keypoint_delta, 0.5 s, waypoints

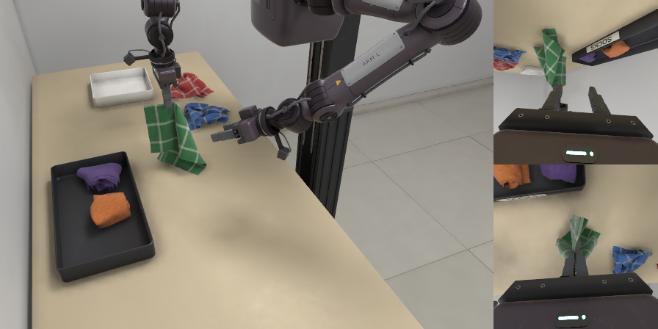R -229 593 1099, 0 100 0, -35 0 94, 2. L -61 579 915, -81 45 37, -47 -13 -88, 51. Base. Camera 803, 0 60 80, 100 0 0

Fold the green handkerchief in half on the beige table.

R500500500502500495499500504 L500500500 B500500500
